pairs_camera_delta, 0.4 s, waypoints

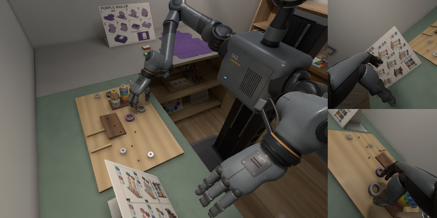R -116 -33 857, -6 70 72, -70 48 -53, 62, tips 16 8 124, 27 86 125, 6 86 124, -13 40 67. L 138 173 390, -5 70 71, 90 -28 34, 96, tips 17 13 122, 29 -106 123, 6 -107 125, -18 -107 121. Base. Camera 660, 5 -70 -71

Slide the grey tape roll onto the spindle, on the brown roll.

R: position x=+0 y=+10 z=+9 rotation rx=-0.2 ry=+0.1 rz=+0.0 grip=-3 thumb thumb_x=+0 thumb_y=+3 thumb_z=+0 index index_x=+0 index_y=-2 index_z=+0 middle middle_x=+0 middle_y=-3 middle_z=+0 ring ring_x=+0 ring_y=+0 ring_z=+0 | L: position x=+0 y=+0 z=+0 | base forward=+0 left=+0 turn_left=+0.0
